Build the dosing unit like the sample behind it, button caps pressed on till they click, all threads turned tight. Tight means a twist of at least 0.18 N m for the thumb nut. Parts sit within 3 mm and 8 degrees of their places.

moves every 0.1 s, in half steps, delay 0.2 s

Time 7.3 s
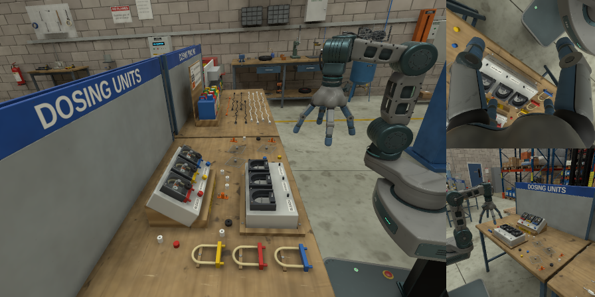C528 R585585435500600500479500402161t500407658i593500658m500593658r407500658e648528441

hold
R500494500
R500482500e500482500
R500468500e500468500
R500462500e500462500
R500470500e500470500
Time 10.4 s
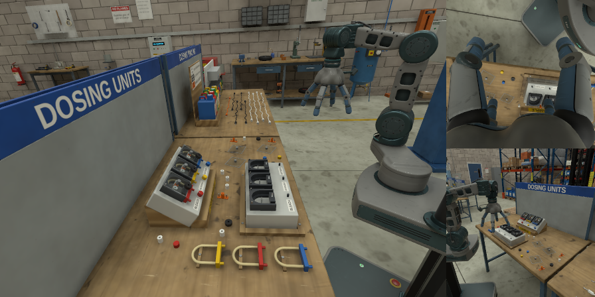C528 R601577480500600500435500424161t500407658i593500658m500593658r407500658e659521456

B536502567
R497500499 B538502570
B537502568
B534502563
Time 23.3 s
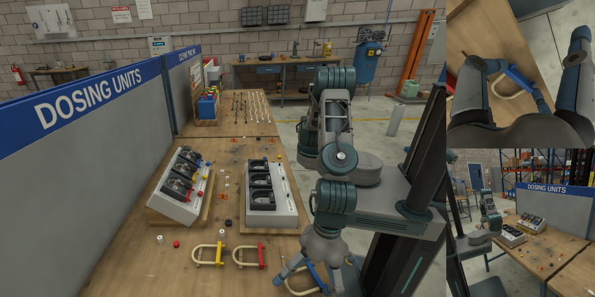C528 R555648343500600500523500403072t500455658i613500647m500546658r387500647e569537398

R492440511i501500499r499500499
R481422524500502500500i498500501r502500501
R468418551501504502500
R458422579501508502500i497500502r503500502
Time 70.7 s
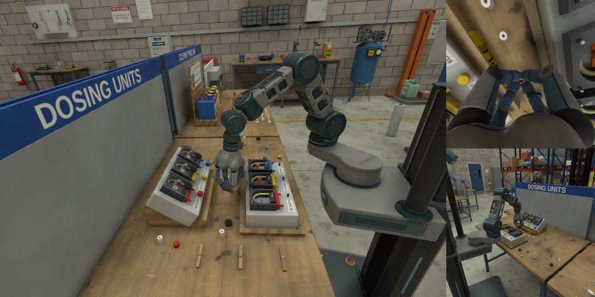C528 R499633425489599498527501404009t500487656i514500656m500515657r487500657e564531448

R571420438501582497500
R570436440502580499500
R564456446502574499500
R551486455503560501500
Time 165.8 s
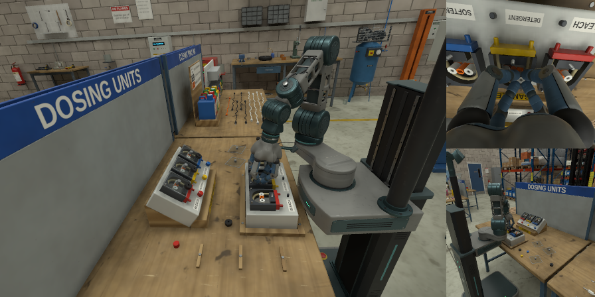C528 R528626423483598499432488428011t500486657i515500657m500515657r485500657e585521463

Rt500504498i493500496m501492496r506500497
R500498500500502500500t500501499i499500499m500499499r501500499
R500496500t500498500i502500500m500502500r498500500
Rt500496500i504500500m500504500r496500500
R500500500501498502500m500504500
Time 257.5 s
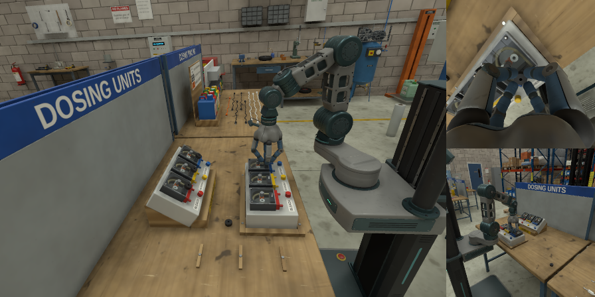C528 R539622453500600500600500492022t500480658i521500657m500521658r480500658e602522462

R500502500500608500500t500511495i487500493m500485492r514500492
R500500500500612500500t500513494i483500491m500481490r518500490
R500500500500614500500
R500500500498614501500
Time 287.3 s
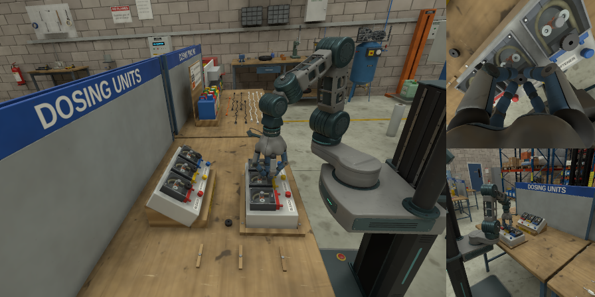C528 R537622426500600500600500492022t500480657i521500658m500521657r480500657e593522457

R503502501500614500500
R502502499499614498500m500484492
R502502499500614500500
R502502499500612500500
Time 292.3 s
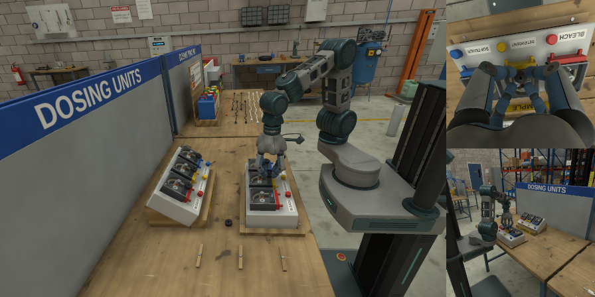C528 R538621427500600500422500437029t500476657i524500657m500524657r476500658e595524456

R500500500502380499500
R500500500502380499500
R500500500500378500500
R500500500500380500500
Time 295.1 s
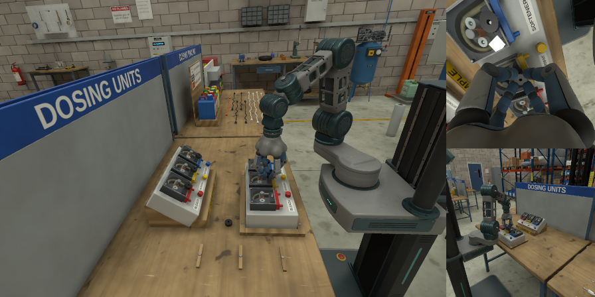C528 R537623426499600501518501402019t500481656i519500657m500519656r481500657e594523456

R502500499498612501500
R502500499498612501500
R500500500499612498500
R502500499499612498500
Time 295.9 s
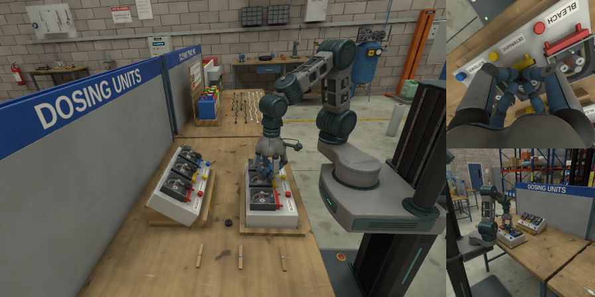C528 R537623427500600501400500490019t500481656i519500657m500519656r481500657e594524456

R502500499500612500500
R502500499500612500500
R502500499500612500500
R502500499498612501500
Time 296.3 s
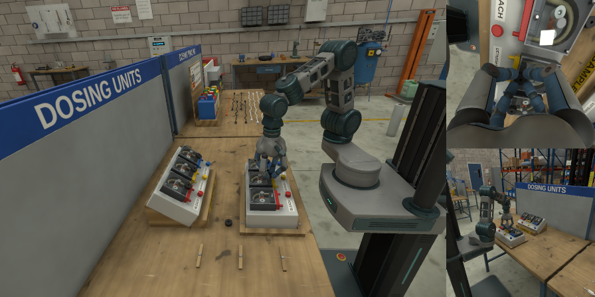C528 R537623427500600500425500566019t500481656i519500657m500519656r481500657e595525455

R502500499500612500500
R502500499500612500500e508508494
R500500500500612500500
R502500499501614502500
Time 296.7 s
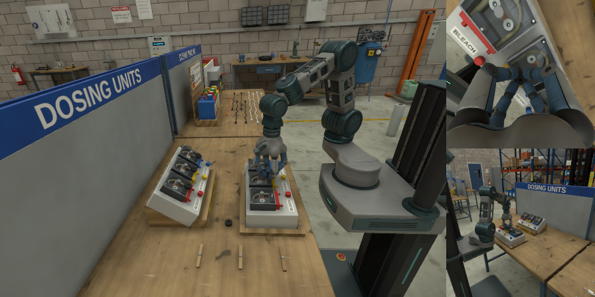C528 R538623427500600500498500600019t500481656i519500657m500519656r481500657e596525455

R500500500500606500500
R500500500498566501500
R500500500500524500500
R500500500500504500500t500507497i485500493m500487494r515500493
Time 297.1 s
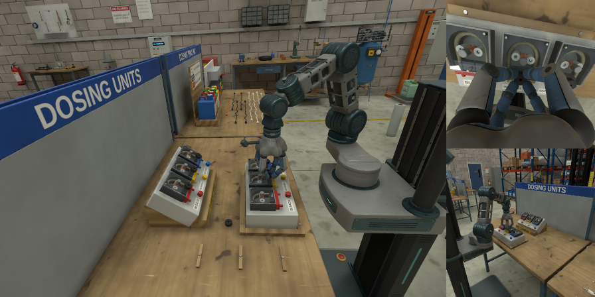C528 R538623427500600500571500570019t500481656i519500657m500519656r481500657e597526454

Rt500506498i488500494m500489495r512500494
Rt500504498i491500496m500492496r509500496
Rt500502499i497500499m500497499r503500499
R500498500500498500500t500499500i501500500m500501500r499500500
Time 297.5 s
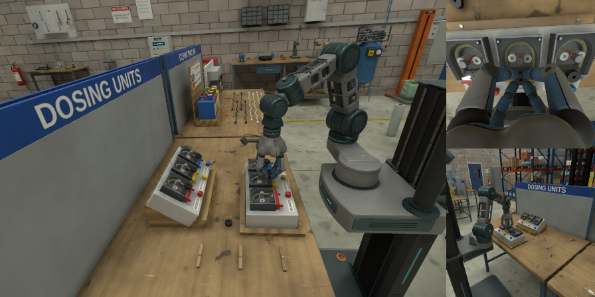C528 R538623427500600500578500562020t500480657i520500657m500519656r481500657e597527454

R500492500500484500500t500498500i502500500m500503500r497500500
R500488500500464500500
R500488500500430500500
R500494500500400500500t500499500i502500500r498500500
R498498501500384500500t500498501i502500500m500501501r498500500
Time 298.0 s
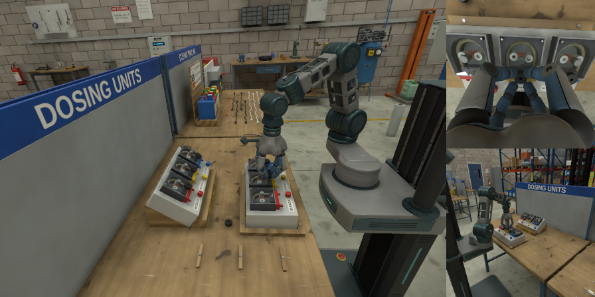C528 R538621426500600500570500572024t500478657i522500657m500521657r479500657e597526454

R498500501500380500500i502500500m500502501e498500501
R500500500500380500500
R502500499500380500500r499500500
R500500500500380500500
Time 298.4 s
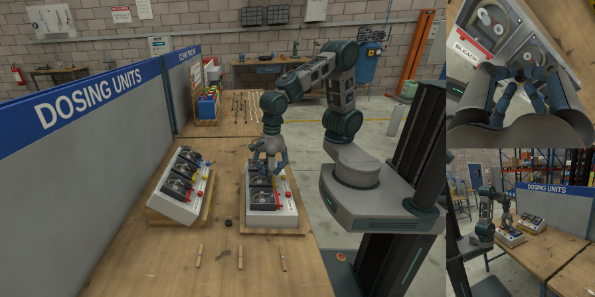C528 R537621427500600500498500600027t500477657i523500657m500523657r477500657e597525455

R500500500502380499500
R500500500501380502500
R500500500500380500500
R500500500500380500500
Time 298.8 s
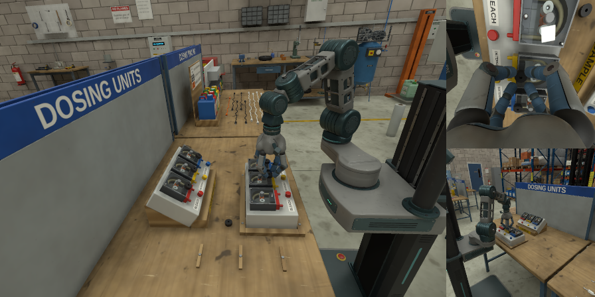C528 R538621427500600500421500562029t500476658i524500657m500524657r476500657e596524456

R500500500500380500500
R500500500501380502500
R500500500503380501500e501502497
R500500500502380499500
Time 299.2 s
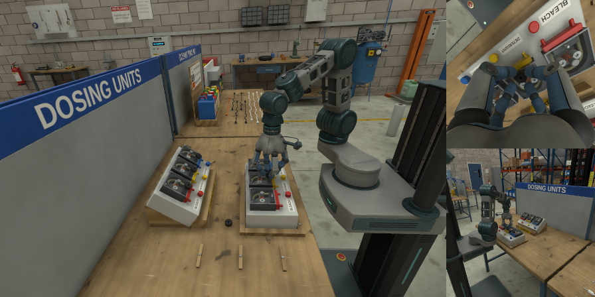C528 R538621427500600499402500479029t500476658i524500657m500524657r476500657e595523457

R500500500500380500500
R498500501500380500500
R500500500500380500500
R502500499501380502500
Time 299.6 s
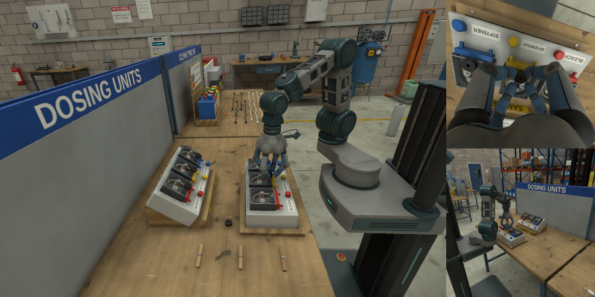C528 R538621427500600500454500411029t500476658i524500657m500524657r476500657e595523457

R499500498501380502500
R500500500502380499500
R500500500502380499500
R500500500500380500500
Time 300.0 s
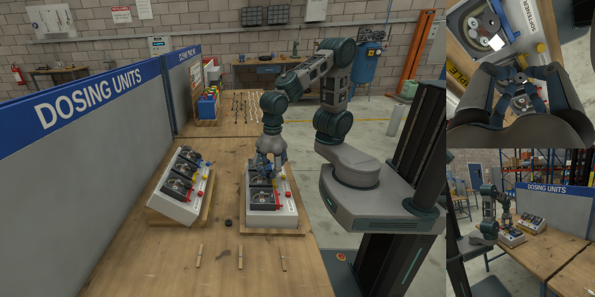C528 R538621427499600499540500408029t500476658i524500657m500524657r476500657e595523457

R500500500501380502500
R500502500501380502500
R500504500500388500500
R500504500500430500500
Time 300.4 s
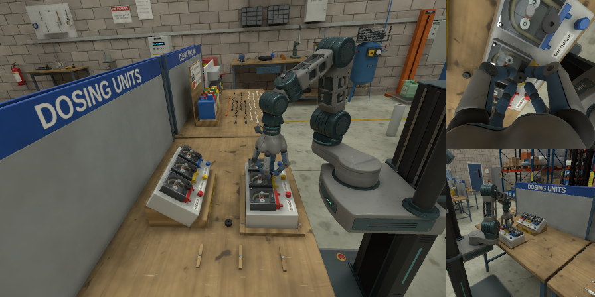C528 R538621427500600500596500472029t500476658i524500657m500524657r476500657e594522457

R500502500500474500500
hold
hold
R500504500500506500500t500505500i495500500m500495500r505500500
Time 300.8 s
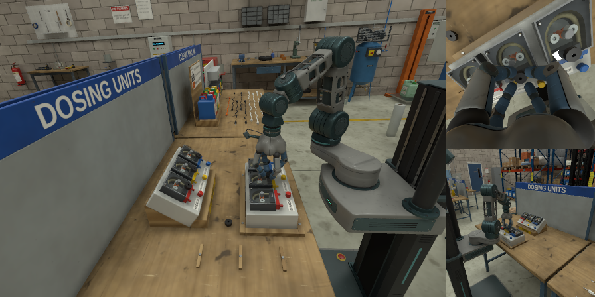C528 R538622427500600500597500525029t500476658i524500657m500524657r476500657e593522457

R500510500500512500500
R500508500500514500500t500505500i495500500m500495500
R500504500500522500500t500500499i499500500m500495500r505500500
R502502499500554500500t500504498i495500498m500495498r504500498
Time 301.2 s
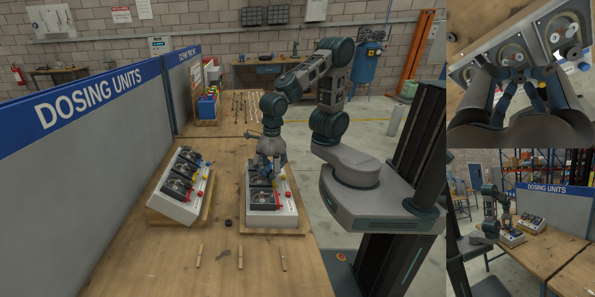C528 R538622426500600500598500521023t500479658i521500658m500521658r479500657e593522457

R500502500500590500500t500508496i488500494m500489494r510500495e505506497
R500500500500608500500t500513494i482500490m500483490r516500491
R502500499500612500500i481500490m500482490r517500491
R500500500500612500500t500512494i483500491
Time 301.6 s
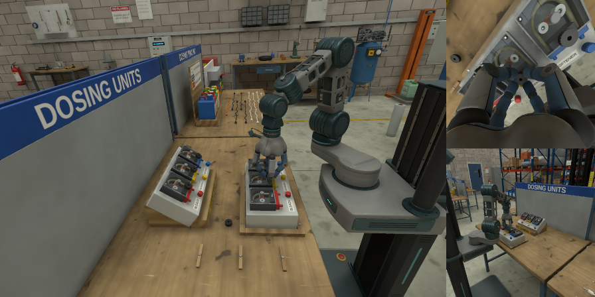C528 R537623426500600500599500483020t500480657i520500658m500519658r481500657e593523457

R500498500500612500500
R500500500500612500500
R500500500499612498500
R502498499498612501500
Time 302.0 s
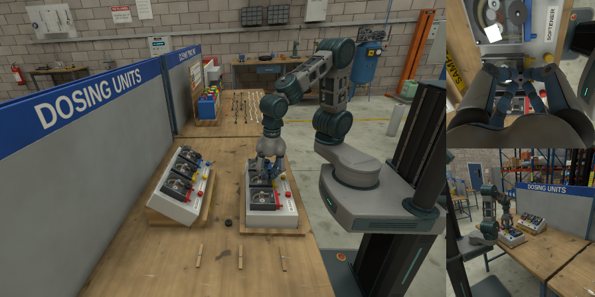C528 R537623426499600500555501416019t500481657i519500657m500518657r481500657e594523456

R502498499500612500500
R502500499500612500500e504506495
R502500499499612498500
R502498499498612501500
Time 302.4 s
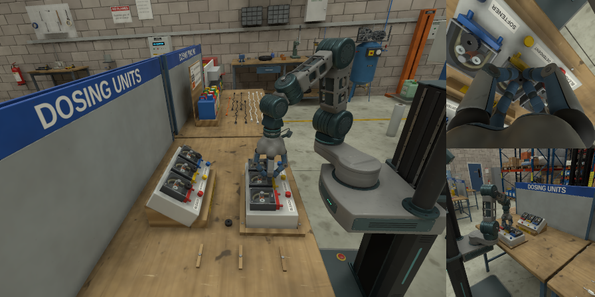C528 R537623427499600500476500403019t500481657i519500657m500519657r481500657e594523456

R502500499500612500500
R502498499500612500500
R502498499497612499500
R502500499498612501500
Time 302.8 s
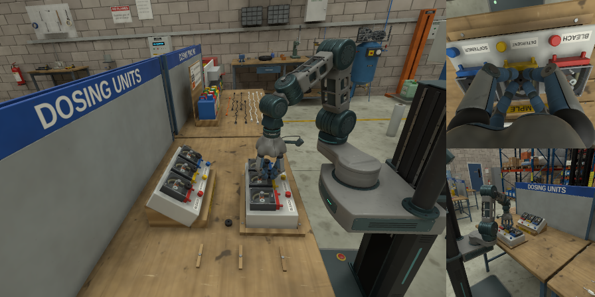C528 R537623427500600501412500452019t500481657i519500657m500519657r481500657e594524456

R502500499500612500500e506506495
R502500499500612500500
R502498499498612501500
R500500500498612501500
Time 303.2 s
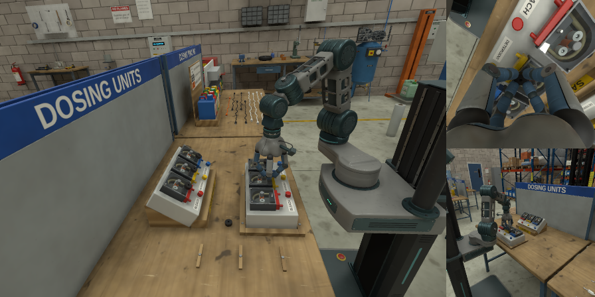C528 R537623427500600500405500531019t500481657i519500657m500519657r481500657e595524455

R502498499500612500500
R502498499500612500500
R500500500498612501500e506506495
R500500500498612501500
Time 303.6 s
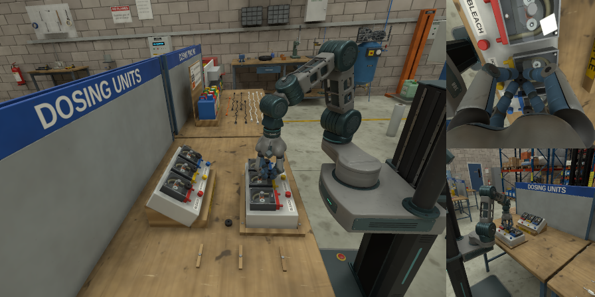C528 R538623427500600500458500591019t500481657i519500657m500519657r482500657e595525455

R500498500500612500500
R500500500500612500500
R500500500500606500500
R500498500498568501500
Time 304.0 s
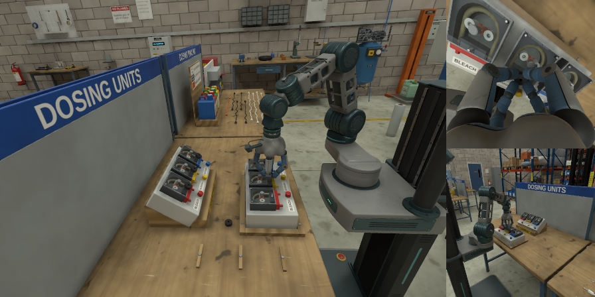C528 R538623427500600500538500592019t500481657i519500657m500519657r482500657e596526454

hold
R500498500500504500500t500509496i485499493m501485492r514499493
Rt500507498i488499495m501488494r511499495
Rm501488494r511499495
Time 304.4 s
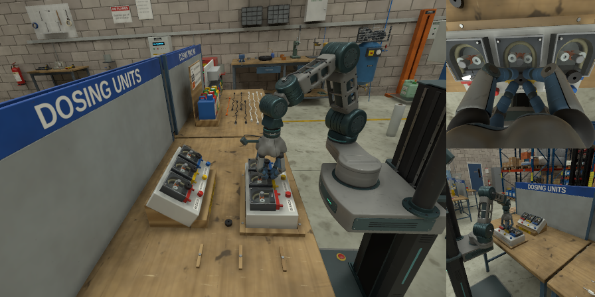C528 R538623427500600500578501562019t500481657i519500657m500519657r482500657e597526454

Rt500508497i488499494m501488494r511499495
R500500500m501488494r511499494
Rt500504498i494500497m500494497r506500497
Rt500499500i500500501m500499500r501500500
R500494500500492500500t500498500i502500500m500502500r498500500
R500486500500476500500t500496500i504500500m500504500r496500500
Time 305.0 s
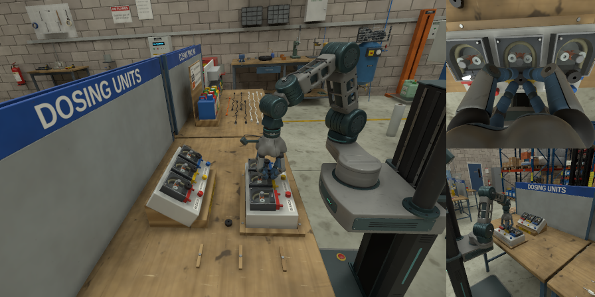C528 R538623427500600500578500562020t500481657i520500657m500519657r481500657e596526454

R500486500500448500500
R500492500502416499500t500497500e503500501
R500498500502394499500
R500498500500386500500m500501500r499500500
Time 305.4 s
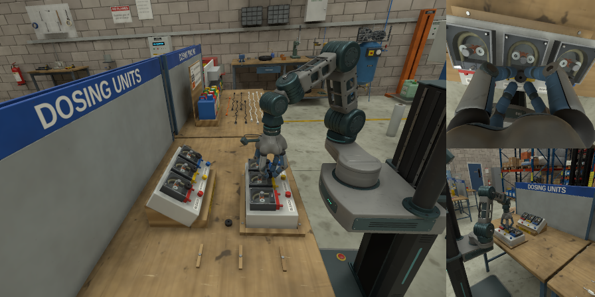C528 R538621427500600500558500581027t500477658i523500657m500523657r477500657e597526455

R500500500500384500500
R500500500500384500500
R499500498500384500500
R500500500500384500500
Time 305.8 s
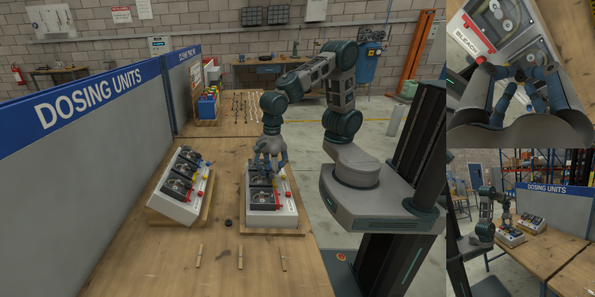C528 R538621427500600500479500598029t500476658i524500657m500524657r476500657e597525455

R500500500502384499500
R500500500502386499500
R500500500500386500500e501502497
R500500500500384500500
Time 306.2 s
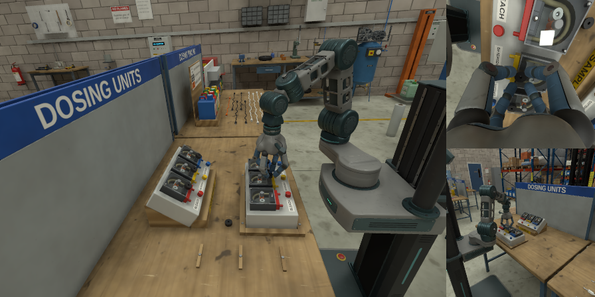C528 R538621426500600500413500549030t500476658i524500657m500524657r476500657e596524456

R503500501500384500500
R497500499500384500500
R499500498502384499500
R502498499502384499500
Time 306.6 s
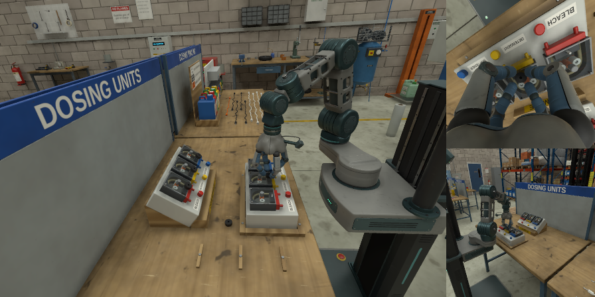C528 R538621427500600500405500467030t500476658i524500657m500524657r476500657e596524456

R500500500500386500500
R498500501500386500500
R500500500500384500500
R502500499500384500500
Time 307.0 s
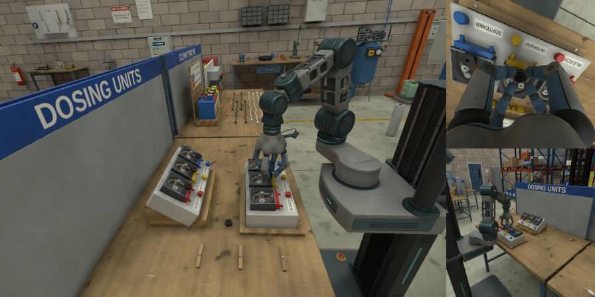C528 R537621426500600500462500408030t500476658i524500657m500524657r476500657e595523457

R500500500501384502500
R500500500501384502500
R500500500502384499500
R500500500502386499500
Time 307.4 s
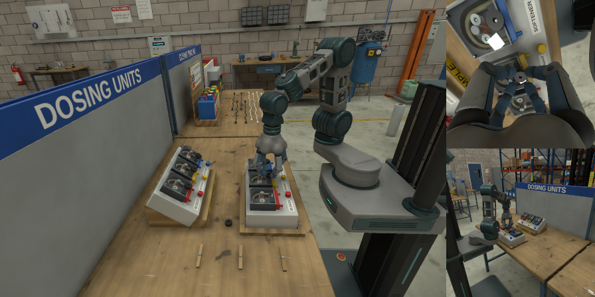C528 R538621426499600500544500410030t500476658i524500657m500524657r476500657e594522457

R500502500500386500500
R500504500500384500500
R500504500500410500500
R500502500501454502500
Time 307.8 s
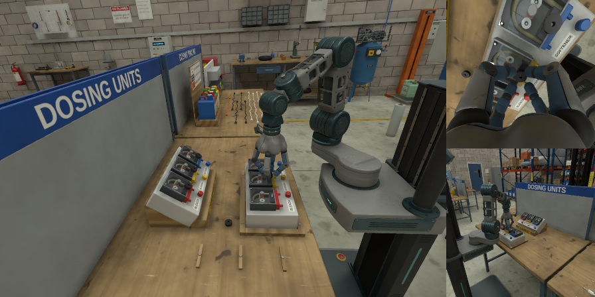C528 R538621426500600500596500474030t500476658i524500657m500524657r476500657e594522457

hold
hold
hold
R500506500499506498500t500505500i495500500m500495500r504500500
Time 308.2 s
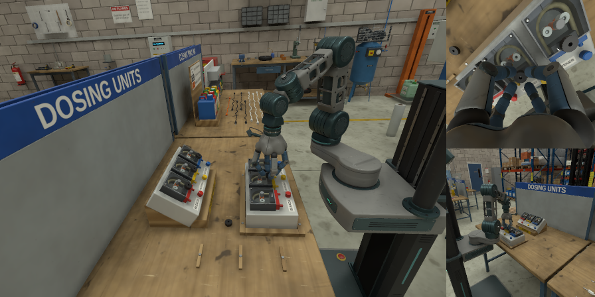C528 R538621427499600500600501505030t500476658i524500657m500524657r476500657e594522457

R500512500499512498500e497508495
R500510500499516498500t500505500i495500500r504500500
R502504499500522500500t500501500i499500500m500500501r504500500
R500502500500552500500t500502499i498500499m500499499r501500500
